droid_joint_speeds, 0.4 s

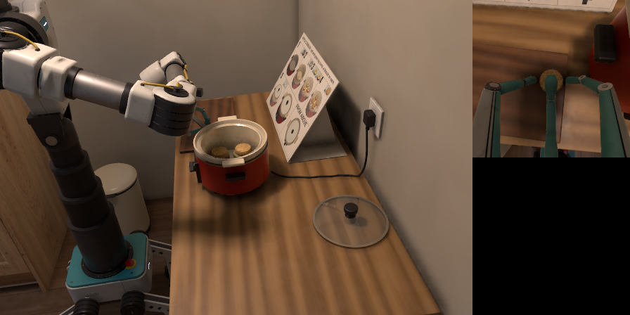R joints 70 18 -96 111 -141 88 34, 453 61 21, 46 2 -89, -40 -89 -23, 73, tips 0 -43 200, 36 22 200, 38 -22 122. Torso joints 397. Camera 456 -1147 807, 6 81 -58, 99 -13 -9

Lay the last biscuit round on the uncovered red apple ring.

[0.00, 0.00, 0.00, 0.00, 0.00, 0.00, 0.00, 0.64, 0.000, 0.020, 0.000, -0.015, -0.010, 0.000, 0.000, 0.000, 0.000, 0.000]
